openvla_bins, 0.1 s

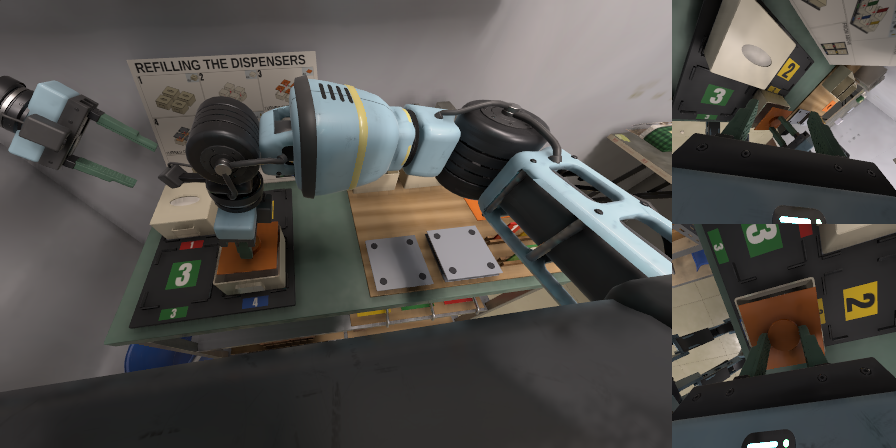R -162 31 411, -20 58 79, -11 -81 57, 41. L -349 -108 394, 64 37 68, 63 -75 -18, 70. Base. Head -8 55. Camera 1303, 0 -57 -82

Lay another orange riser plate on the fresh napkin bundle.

127 128 128 128 128 128 69 128 128 128 128 128 128 161 128 128 128 128 128
